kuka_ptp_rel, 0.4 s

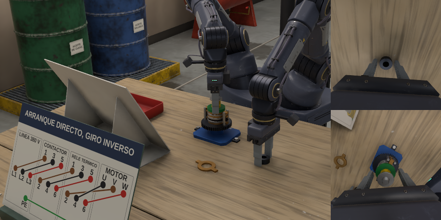R joints -33 57 20 64 -31 79 -78, 466 137 110, 0 0 -100, -70 -71 1, 72. L joints 7 32 -13 92 -15 52 -85, 483 356 13, 0 0 -100, 97 23 0, 50. Torso joints 475. Base. Camera 1456 1233 759, -53 -74 -41, -79 60 -6

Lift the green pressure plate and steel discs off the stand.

R: PTP_REL {A1 0.70, A2 1.44, A3 -0.62, A4 2.58, A5 -0.72, A6 -3.89, A7 0.83}
